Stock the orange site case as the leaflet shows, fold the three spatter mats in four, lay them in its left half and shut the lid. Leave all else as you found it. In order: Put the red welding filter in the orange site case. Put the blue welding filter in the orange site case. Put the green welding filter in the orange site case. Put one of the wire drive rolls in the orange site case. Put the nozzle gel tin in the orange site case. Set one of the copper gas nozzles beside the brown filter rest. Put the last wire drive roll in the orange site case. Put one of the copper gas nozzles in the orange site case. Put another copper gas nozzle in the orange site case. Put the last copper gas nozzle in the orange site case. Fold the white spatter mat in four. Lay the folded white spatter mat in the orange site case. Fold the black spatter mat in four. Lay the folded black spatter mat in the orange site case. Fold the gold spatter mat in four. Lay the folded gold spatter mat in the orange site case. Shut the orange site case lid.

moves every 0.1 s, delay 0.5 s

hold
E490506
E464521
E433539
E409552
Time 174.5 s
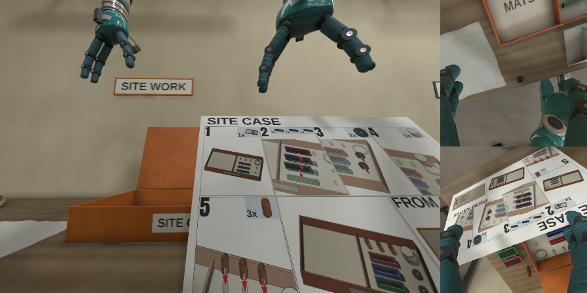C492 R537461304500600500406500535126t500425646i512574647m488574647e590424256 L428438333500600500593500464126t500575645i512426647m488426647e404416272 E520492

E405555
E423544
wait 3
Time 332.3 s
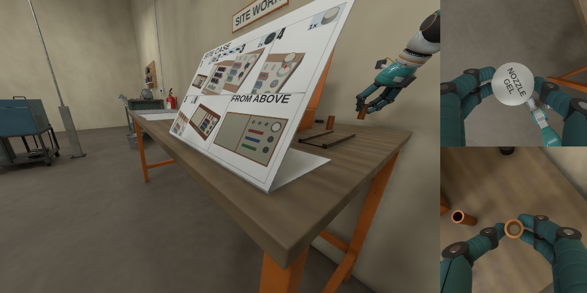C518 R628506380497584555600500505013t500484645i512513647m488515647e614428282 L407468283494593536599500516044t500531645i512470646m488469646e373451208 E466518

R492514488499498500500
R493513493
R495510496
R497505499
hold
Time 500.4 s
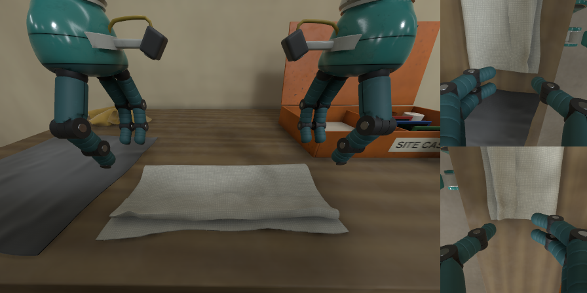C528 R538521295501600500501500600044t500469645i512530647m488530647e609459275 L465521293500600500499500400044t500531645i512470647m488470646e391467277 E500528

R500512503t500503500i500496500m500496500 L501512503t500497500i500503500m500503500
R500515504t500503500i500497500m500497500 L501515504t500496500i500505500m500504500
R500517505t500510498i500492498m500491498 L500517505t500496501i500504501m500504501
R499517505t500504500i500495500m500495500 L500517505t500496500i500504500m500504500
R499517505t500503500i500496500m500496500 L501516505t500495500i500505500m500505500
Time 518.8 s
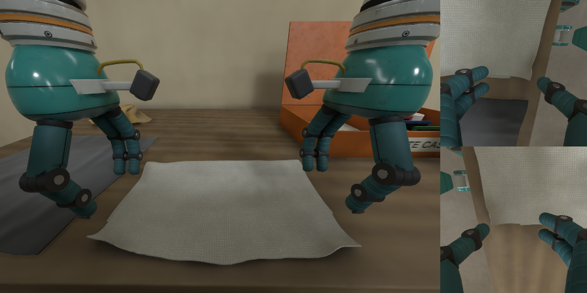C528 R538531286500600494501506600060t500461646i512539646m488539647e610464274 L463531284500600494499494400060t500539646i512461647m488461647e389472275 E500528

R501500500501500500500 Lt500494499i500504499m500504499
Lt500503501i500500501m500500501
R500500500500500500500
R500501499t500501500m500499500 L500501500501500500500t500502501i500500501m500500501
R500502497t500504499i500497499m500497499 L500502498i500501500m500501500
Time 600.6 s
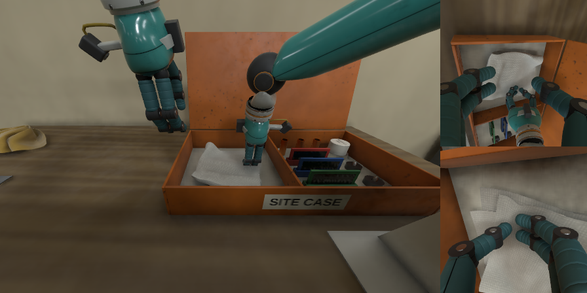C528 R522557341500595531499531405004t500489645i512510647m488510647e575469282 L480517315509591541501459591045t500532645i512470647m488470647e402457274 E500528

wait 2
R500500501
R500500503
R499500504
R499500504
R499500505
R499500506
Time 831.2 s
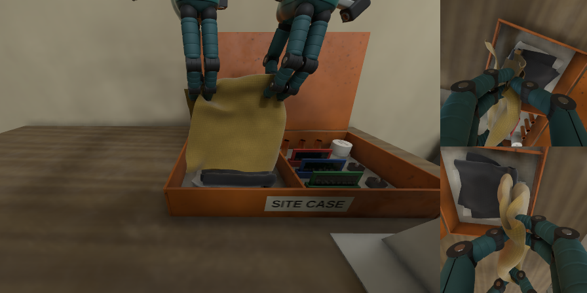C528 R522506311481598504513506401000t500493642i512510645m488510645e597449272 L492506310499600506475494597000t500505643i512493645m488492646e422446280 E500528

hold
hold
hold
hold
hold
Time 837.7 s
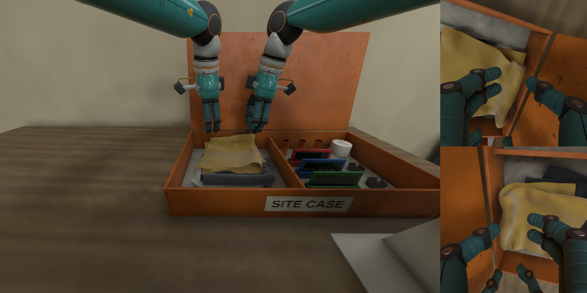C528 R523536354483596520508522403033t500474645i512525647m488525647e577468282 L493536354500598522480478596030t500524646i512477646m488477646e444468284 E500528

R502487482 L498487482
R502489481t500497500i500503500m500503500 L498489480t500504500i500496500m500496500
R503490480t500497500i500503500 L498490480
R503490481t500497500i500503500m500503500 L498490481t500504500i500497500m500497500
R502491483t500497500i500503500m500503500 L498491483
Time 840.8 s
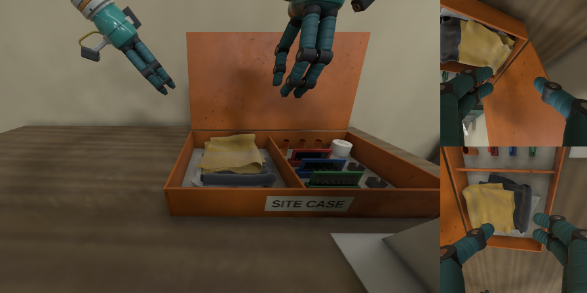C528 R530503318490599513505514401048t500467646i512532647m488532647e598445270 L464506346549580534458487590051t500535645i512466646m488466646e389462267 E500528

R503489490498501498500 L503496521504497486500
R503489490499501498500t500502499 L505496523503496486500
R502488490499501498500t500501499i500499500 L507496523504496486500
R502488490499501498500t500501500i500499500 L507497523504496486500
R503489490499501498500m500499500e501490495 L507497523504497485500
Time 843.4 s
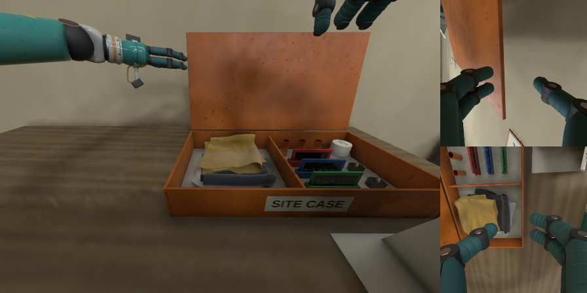C528 R534485302500600507500507400040t500471646i512528646m488529647e600434265 L469496378581518556442510580050t500534645i512467646m488467647e404489272 E500528

L507500500
hold
hold
L500500500
Lt500492500i500508500m500508500
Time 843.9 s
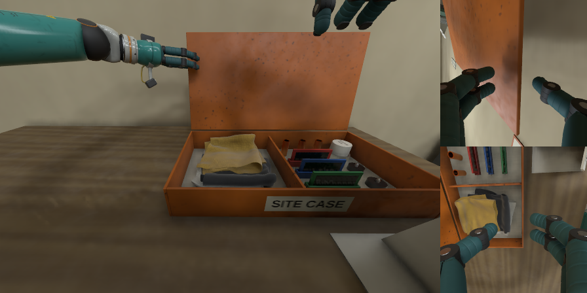C528 R534485302500600507500507400040t500471646i512528646m488529647e600434265 L478496378581518556442510581047t500533645i512468646m488468647e407489274 E500528

Lt500488500i500512500m500512500
Lt500488500i500512500m500512500
Lt500494498i500505499m500505499
Lt500497500i500502500m500502500
Lt500494498i500504499m500505499
Lt500486496i500511497m500511497
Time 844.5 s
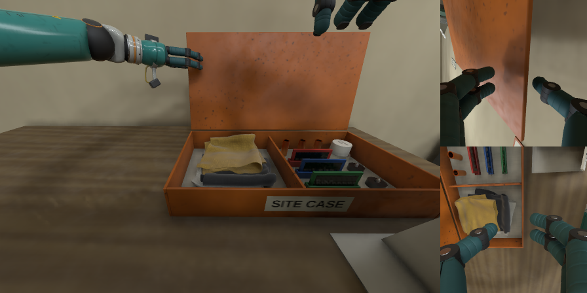C528 R534485302500600507500507400040t500471646i512528646m488529647e600434265 L480496378581518556442510580045t500532646i512470646m488470647e407489274 E500528

Lt500499500i500501500m500502500
Lt500504501i500498501m500497501
Lt500506502i500495502m500495502
Lt500504502i500498501m500497501
hold
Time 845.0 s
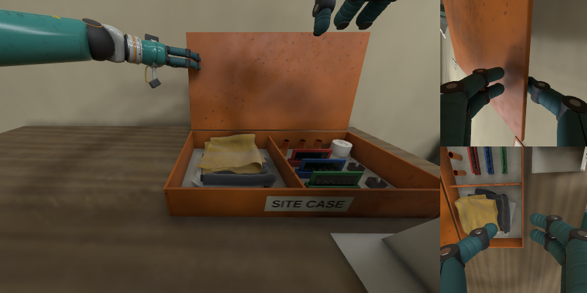C528 R534485302500600507500507400040t500471646i512528646m488529647e600434265 L480496378581518556442510581019t500518644i512482646m488482646e407489274 E500528

Lt500499500
L500500499
L500499496502501501500
L500498492504502502500
L500497489506503502500
L500497487507504503500
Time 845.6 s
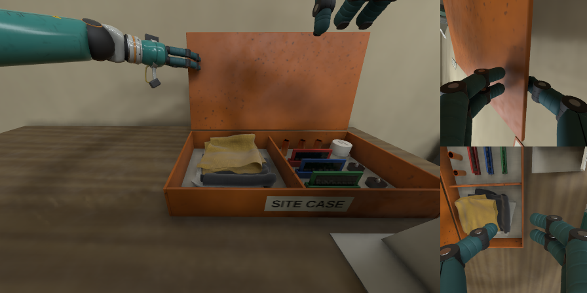C528 R534485302500600507500507400040t500471646i512528646m488529647e600434265 L480496378581518556442510581023t500521646i512481647m488481647e407489274 E500528

L500497486507504503500
L500497486507503503500
L500499486507503503500t500497499
L500499486507503503500
L500499486507503503500
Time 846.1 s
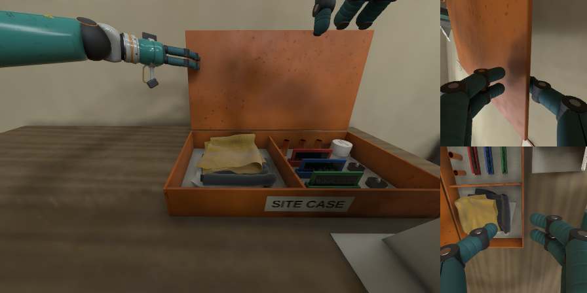C528 R534485302500600507500507400040t500471646i512528646m488529647e600434265 L480495374582517555444503583023t500521646i512481647m488481647e405490272 E500528

L500499486507503503500
L500500486507503504500t500498499
L500501486507503504500
L501501486507503504500
L501502486507503504500t500499500
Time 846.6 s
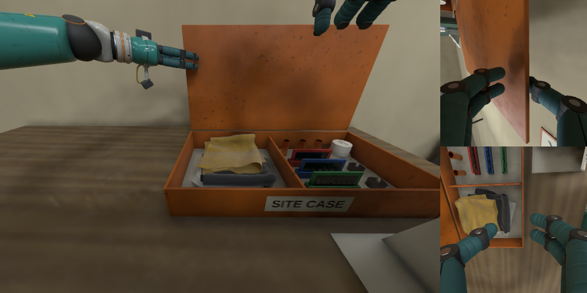C528 R534485302500600507500507400040t500471646i512528646m488529647e600434265 L480495367584514552449489585022t500520646i512481647m488481647e400493269 E500528

L500501486507503504500
L499502486507502504500t500500501
L500502486507502504500t500501501
L500503486507503504500
L500503487507503504500t500501500
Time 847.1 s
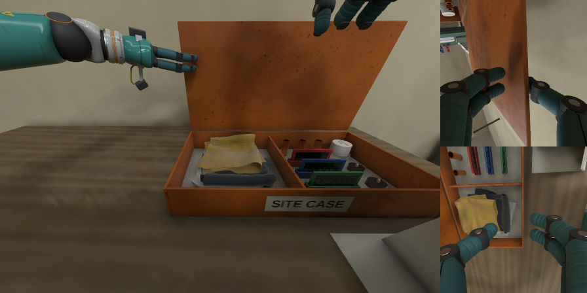C528 R534485302500600507500507400040t500471646i512528646m488529647e600434265 L480495359586514549455474586020t500519645i512481647m488481647e395495265 E500528

L500504487506503503500m500501500
L500504487506504503500
L500504487506505504500
L500504487506504504500
L500505487506504504500m500502500
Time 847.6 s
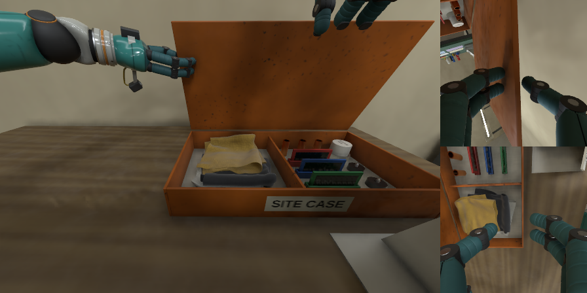C528 R534485302500600507500507400040t500471646i512528646m488529647e600434265 L480496351587514547462460583021t500519646i512481647m488481647e391497261 E500528

L500506487506504504500m500502499
L500506487506504504500m500503499
L500507487506503504500i500501500
L500506487506503505500
L500507487506503505500m500504499
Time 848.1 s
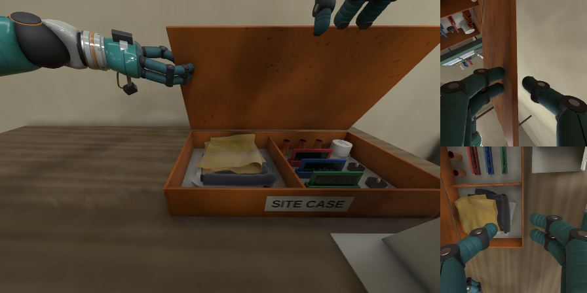C528 R534485302500600507500507400040t500471646i512528646m488529647e600434265 L480498344590515542471448580022t500520646i512481647m488480647e388500257 E500528

L500507488506504505500i500502499
L500508488506503504500
L500508488506503504500m500505499
L500509488506503505500
L500509488506502505500i500503500
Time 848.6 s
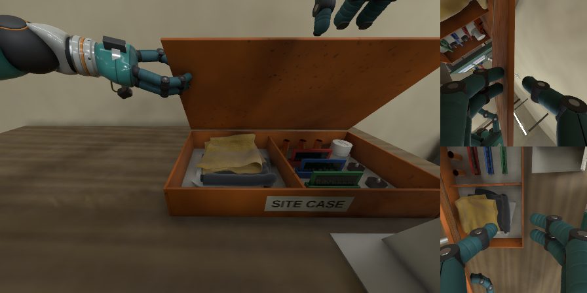C528 R534485302500600507500507400040t500471646i512528646m488529647e600434265 L480502337591518538481437575022t500520646i512480647m488480647e385502253 E500528

L500510488506502505500m500505498
L500510489506502506500i500503499m500506498
L501510489505502506500i500503499
L500511489505502505500
L500511489506502505500m500506498
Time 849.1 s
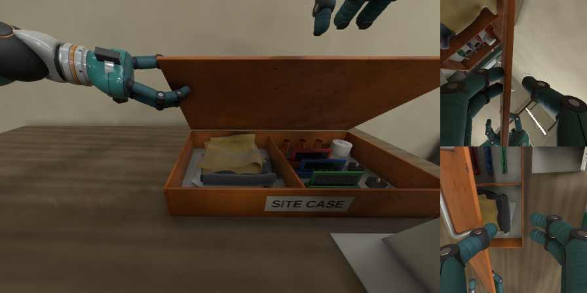C528 R534485302500600507500507400040t500471646i512528646m488529647e600434265 L480507330591522535491427568022t500520646i512481647m488480647e383503249 E500528

L500511489506502506500
L500512489506501506500
L500513490506501505500
L500513490505501505500
L500512491505501506500
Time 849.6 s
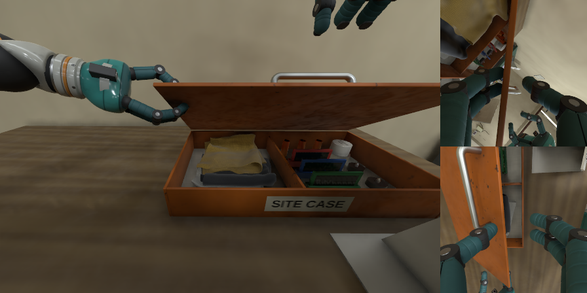C528 R534485302500600507500507400040t500471646i512528646m488529647e600434265 L480513324590527535500420561022t500520646i512481647m488481647e380503245 E500528

L500511492505501505500m500507498
L500508494504500504500
L500506495502500503500
L500503497i500503499
hold
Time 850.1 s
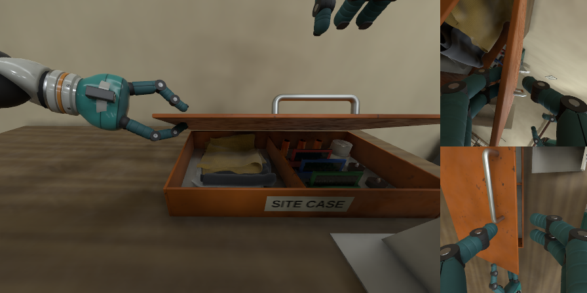C528 R534485302500600507500507400040t500471646i512528646m488529647e600434265 L480520318587532536511414550022t500520646i512481647m488481647e377503242 E500528

L500500499500500500500
hold
Li500502499
R500502501t500501500i500499500m500499500
R501507504498500500500
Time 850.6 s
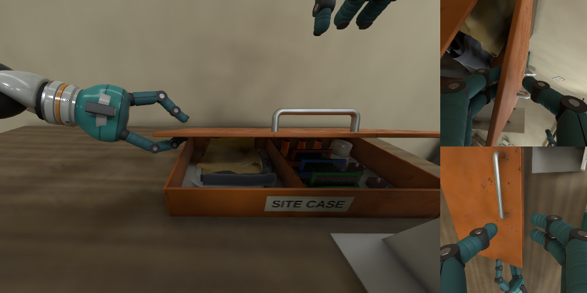C528 R534485302500600507500507400040t500471646i512528646m488529647e600434265 L480525316586535538516412546021t500520646i512482647m488481647e376502241 E500528

R503512508495500500500t500503499m500498500 Li500502499m500507497
R504517512492500500500t500501500i500499500
R505520514491500500500t500502500i500499500
R505521514491500500500t500505499i500496499m500496499 Lm500507498
R505521514492500500500t500502500i500499500m500499500
R505521514492500500500t500505498i500496499m500495499e489512510
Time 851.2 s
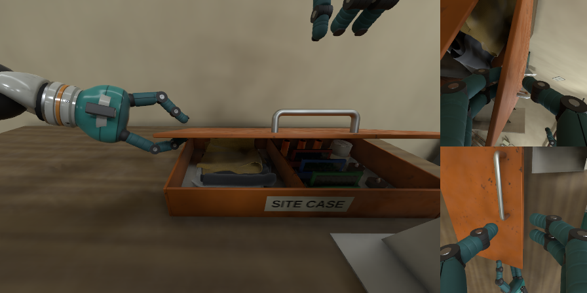C528 R534487303500600504500504400039t500471646i512528646m488528647e600435265 L480525316586535538516412545021t500520646i512482646m488481647e376502241 E500528

R505521513492500500500t500501500i500500501m500499500e489511509 Lm500508498
R504522511493500500500t500499501i500499501
R503523506495500500500t500500501 Lm500508497
R502524500497500500500t500499501i500499500 Lm500508497
R500523497
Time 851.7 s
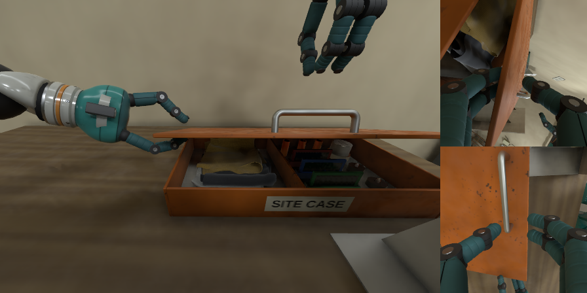C528 R537498310500599488500488401032t500476645i512525646m488525646e596442271 L480525316586535538516412545021t500520646i512482646m488481647e376502241 E500528

R500521496 Li500502500
R500516496
R500512497
R500507498
hold
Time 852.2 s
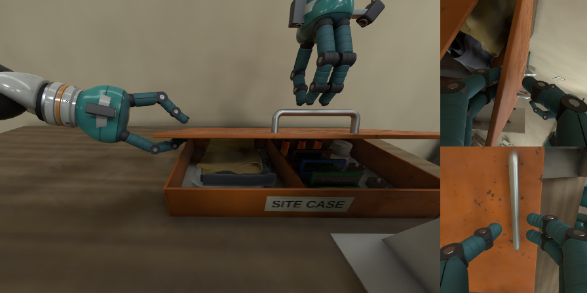C528 R539510313500597477500477403030t500476646i512524647m488524646e592450275 L480525316586535538516412545021t500520646i512481646m488481647e376502241 E500528

hold
hold
Rt500506500i500495500m500496501
hold
Rt500506500i500495500m500496500 Lm500509497
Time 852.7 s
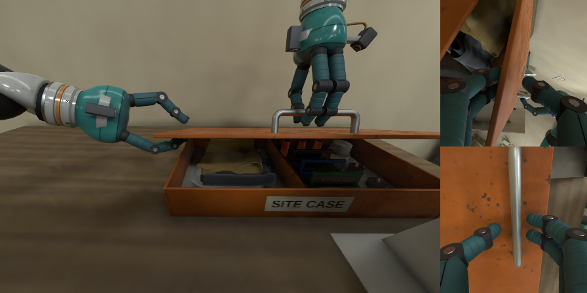C528 R538517312500597478500478403031t500476646i512524647m488524646e593454275 L480525316586535538516412545021t500520646i512481647m488481647e376502241 E500528

Rt500506500i500495500m500494500
Rt500506500i500495500m500494500
Rt500506500i500495500m500495500
Rt500506500i500495500m500494500
Rt500506500i500495500m500494500
Rt500506500i500495500m500495500
Rt500505500i500495500m500494500
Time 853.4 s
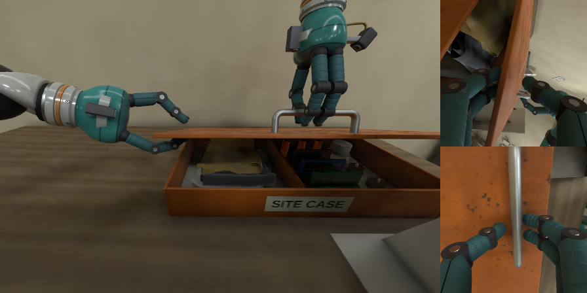C528 R538517312500597478500478403019t500483646i512518647m488519647e593454275 L480525316586535538516412545021t500520646i512482647m488481647e376502241 E500528

Ri500494500m500494500
Ri500499499m500498499
Rt500509496i500494497m500494497
Rt500516491i500489494m500489494
Rt500520487i500484492m500485492
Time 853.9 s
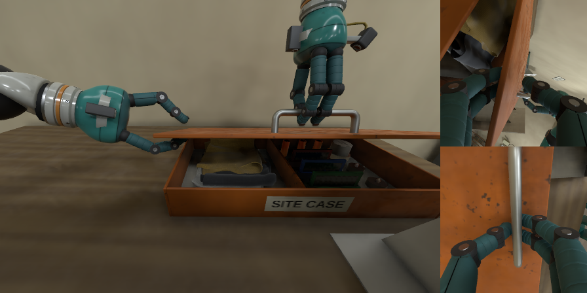C528 R538517312500597478500478403002t500492646i512511647m488511647e593454275 L480525316586535538516412545021t500520646i512482647m488481647e376502241 E500528

Rt500518489i500486493 L500500500
R500499499i500487494m500486493 Li500499500
Rm500487494 Lm500506498
hold
Lm500505498
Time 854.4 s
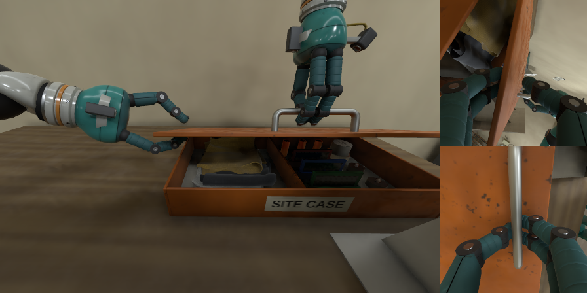C528 R538517312500597478500478403000t500497644i512507645m488506646e593454275 L480525316586535538516412545020t500520646i512482647m488483646e376502241 E500528

Lm500504498
hold
Lm500503499
R500498499 Lt500503500i500497500m500500499
Lm500499500
R500497500499500499500 L499499499t500504500i500495500m500496500
R500496500 L496499499t500505500i500495500m500493500
L491499498m500493500
R500496500500501500500 L486500498t500506500i500494500m500492501
L484500497
R500497500500500500500 L483499496t500505500i500495500m500494501
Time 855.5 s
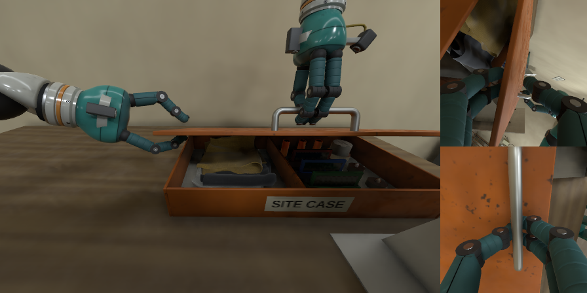C528 R538518312500597478500478403000t500498644i512505645m488504645e593454275 L480525316586535538516412545023t500522646i512480647m488483646e376502241 E500528

L483499496t500504500i500496500m500495500
L483499496i500497500
L482499496t500503500i500497500m500497500
L482498496m500498500
L483498496t500502500i500497500m500498500
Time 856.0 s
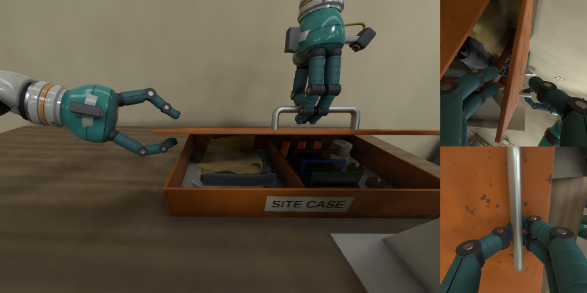C528 R539517312500597476499476403000t500498644i512505645m488504645e592454275 L475524315586535538516412546039t500529646i512473647m488473646e374502237 E500528

L486499496i500498500m500498500
L488499497t500502500i500498500m500498500
L491499498
L493499499
hold
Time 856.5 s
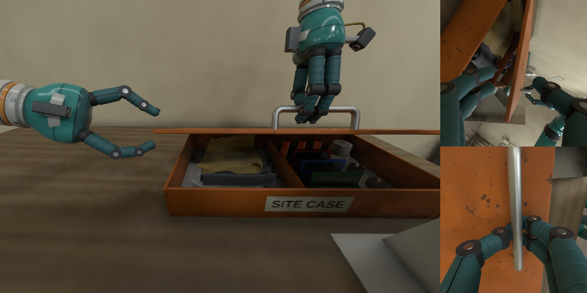C528 R539517312500597476499476403000t500498644i512505645m488504645e592454275 L465524313586535538516412546048t500533646i512468647m488468647e370501230 E500528

hold
R500498499
R500499497501500500500
R500500496502499501500
R500504494503499501500
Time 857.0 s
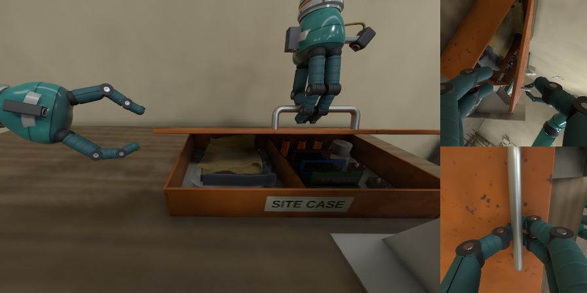C528 R539517312500597476499476403000t500498644i512505645m488504645e592454275 L459523312586535538516412546052t500535646i512466647m488466647e368501226 E500528

R500507493504500500500
R500509492505500500500
R500510492505500500500
R500511492505500500500
R500511492505500500500
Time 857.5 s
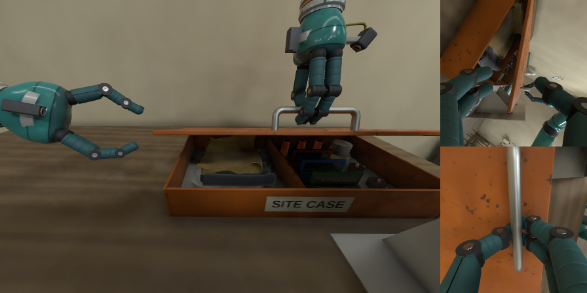C528 R539518311500598478500478402000t500498644i512504645m488504645e593454275 L459523312586535538516413546053t500535646i512466647m488466647e368501226 E500528

R500511493505500500500
R500511493505500500500
R501511493504500500500
R501510494504500500500
R500508495504500500500
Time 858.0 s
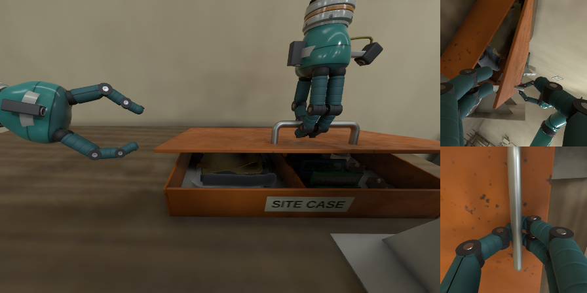C528 R538523309500599486500486401000t500498644i512504645m488504645e597455273 L459523312586535538516412546053t500535646i512466647m488466647e368501226 E500528

R500507495503500500500
R501507495503500501500
R501507495e503499498
R500506496502500500500
R500505496503500500500
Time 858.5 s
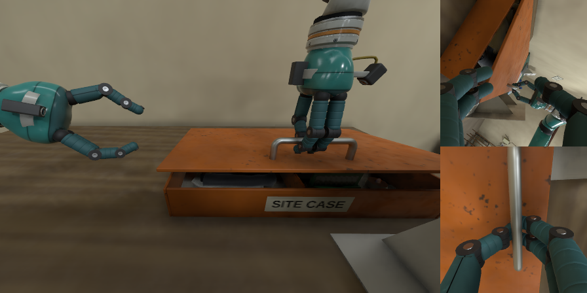C528 R538529307500600494500494400000t500498644i512504645m488504645e600458271 L459523312586535538516413546053t500535646i512466647m488466647e368501226 E500528

R501505496
R501504497502500500500
R500503497
R500503497501500500500
R501503497501500500500
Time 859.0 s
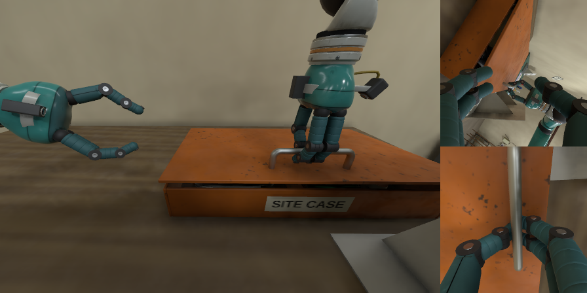C528 R538534306500600501500501400000t500498644i512504645m488504645e602458270 L459523312586535538516413546053t500535646i512466647m488466647e368501226 E500528

R501503497
R501502497501500500500
R501502497502500500500
R501502497
R501503497
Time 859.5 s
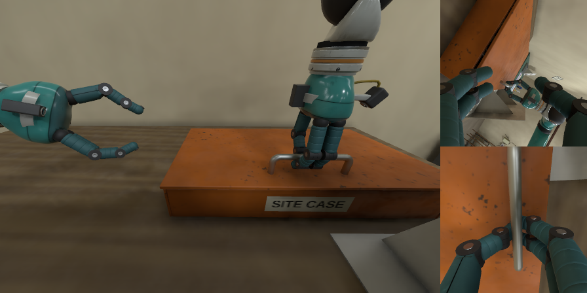C528 R538537305500600504500504400000t500498644i512504645m488504645e602459270 L459523312586535538516412546053t500535646i512466647m488466647e368501226 E500528

R500504497500499500500
R500504497501499500500t500517490
R500503497
R500503498
R500502498
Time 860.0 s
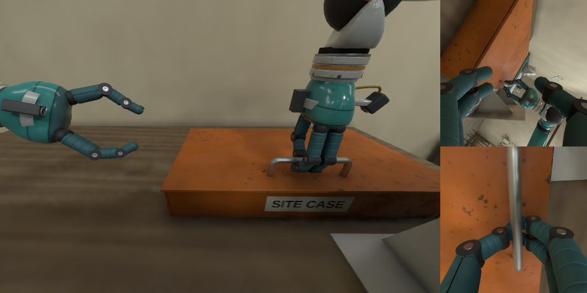C528 R538538305500600507499507400000t500498644i512504645m488504645e603460270 L459523312586535538516412546053t500535646i512466647m488466647e368501226 E500528

hold
hold
Rt500516491
Rt500506495i500497497m500497497
Rt500487500i500512501m500512501
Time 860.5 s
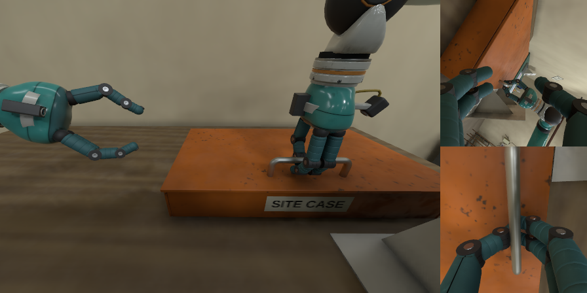C528 R538539305500600508500508400000t500499643i512504645m488503645e603461270 L459523312586535538516413546053t500535646i512466647m488466647e368501226 E500528

Rt500478502i500521502m500521502
Rt500475503i500522503m500522503
Ri500514502
Rm500507500
Ri500503500
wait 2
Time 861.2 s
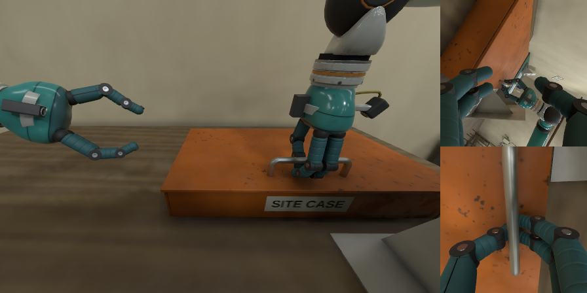C528 R538540304500600508500508400006t500489643i512513645m488512645e603461270 L459523312586535538516412546053t500535646i512466647m488466647e368501226 E500528

Ri500502500
hold
Rm500499500
R500499500i500502500m500501500 Lt500502500i500498500m500498500
R500494500 L498499498
R500487501t500498500i500503500m500502500 L495497497t500504500i500496500m500496500
R500479502i500501500 L492496495i500496500m500496500
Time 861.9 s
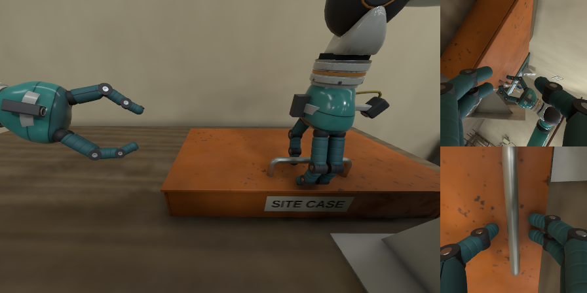C528 R538540304500600508500508400037t500472646i512526646m488527646e603461270 L459523312586535538516412546053t500535646i512466647m488466647e368501226 E500528

R500474502t500496500i500503500m500504500 L491495493t500504500i500496500m500496500
R497471501 L490494492t500504500i500495500m500495500
R495472499t500496500i500504500m500504500 L490495493t500504500
R492472499t500495500i500505500m500505500 L490495493t500505500i500495500m500495500
R490472498 L490495493
R489472498t500493500i500507500m500507500e492483502 L489495493t500506500i500494500m500494500
